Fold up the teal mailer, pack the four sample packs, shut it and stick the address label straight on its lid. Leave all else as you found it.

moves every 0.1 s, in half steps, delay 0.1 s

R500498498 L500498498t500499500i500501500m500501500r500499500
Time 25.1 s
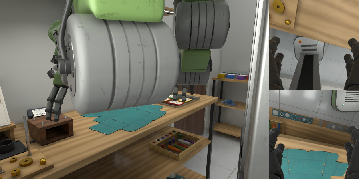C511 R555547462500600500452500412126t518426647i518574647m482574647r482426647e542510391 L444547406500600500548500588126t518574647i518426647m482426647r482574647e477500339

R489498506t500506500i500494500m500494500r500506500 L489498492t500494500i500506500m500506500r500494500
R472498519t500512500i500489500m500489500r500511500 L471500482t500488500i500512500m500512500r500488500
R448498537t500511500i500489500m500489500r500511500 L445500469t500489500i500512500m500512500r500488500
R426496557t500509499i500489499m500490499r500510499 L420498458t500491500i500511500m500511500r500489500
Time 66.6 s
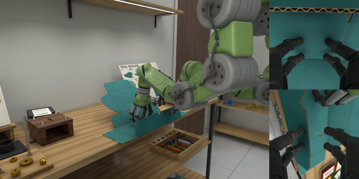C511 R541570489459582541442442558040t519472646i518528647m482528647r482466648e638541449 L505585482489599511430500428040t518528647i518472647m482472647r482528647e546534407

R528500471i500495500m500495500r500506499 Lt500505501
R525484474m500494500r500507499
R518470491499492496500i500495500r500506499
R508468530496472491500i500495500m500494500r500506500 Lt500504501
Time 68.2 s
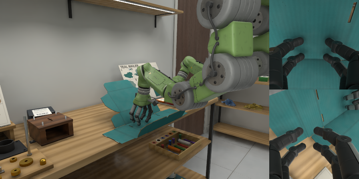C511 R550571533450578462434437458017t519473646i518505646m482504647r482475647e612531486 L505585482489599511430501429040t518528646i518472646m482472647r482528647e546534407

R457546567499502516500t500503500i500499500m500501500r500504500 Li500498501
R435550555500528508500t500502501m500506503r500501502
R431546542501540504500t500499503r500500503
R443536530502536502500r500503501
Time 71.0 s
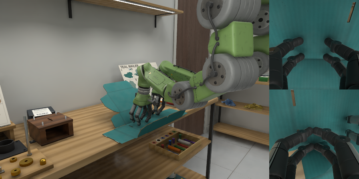C511 R524583509479595477435469431000t519492646i518504646m482506646r482493646e597535476 L505585482489599511430500429040t519527647i518471647m482472647r482528647e546534407

R484510507512500490500t500502498m500496498 Lt499503500
R507502497500500500500m500496498
R537490479488500512500
R564482476478500520500r500504498
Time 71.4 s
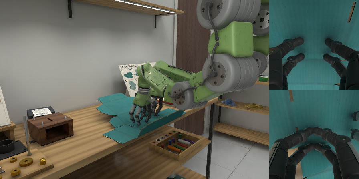C511 R526583508480596479434471430000t519491646i518504646m482506646r482494646e598535474 L505585482489599511430501428040t518528647i518472647m482472647r482528647e546534407

R574490496473500525500r500504498
R573502524473500525500t500496501i500504502m500504501r500496501
R568508548473500523500t500500501i500502501m500502501r500499501 Lt500502501
R571506554473498523500
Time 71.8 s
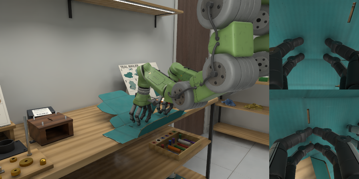C511 R541582511463585462442447438001t519489646i518506647m482508646r482492647e610538474 L505585482489599512430501428040t518528647i518472647m482472647r482528647e546534407

R584500542475498522500m500499500r500501500 Li500498501
R587496525478500520500t500503500i500499500m500498500r500502500e536502513 Le503506493
R575498504481500515500t500504500m500498500
R561502489484500509500t500503498i500495497m500495497r500505497
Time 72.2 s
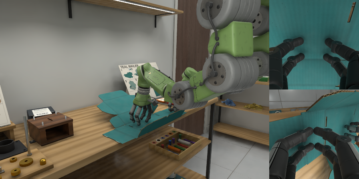C511 R559582516451570448452428449000t519493647i518507647m482507647r482493647e617538477 L505585482489599511430500428040t518528647i518472646m482472647r482528647e546534407

R556504484486500508500t500516491i500475486m500476486r500524486 Lt500502500
R555506480486500508500t500523485i500465476m500466476r500534476
R550508473484500509500t500516491i500475486m500476486r500524486
R545510466482498509500t500509496i500486493m500486493r500514493e517476487 Le503510493
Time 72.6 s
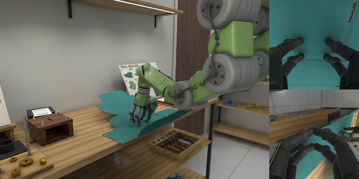C511 R569583512446562442456421456000t519494645i518504645m482505645r482495645e621536474 L505585482489599511430501429040t518528646i518472646m482472647r482528647e546534407

R544512464482498509500t500501499i500496498m500497498r500504498
R540514459484500509500t500499499i500498499m500499499r500502499 Lt501501501
R534522448484500509500t500500499i500498499r500502499 Li500498502
R517522444484500507500i500498499m500498499r500502499
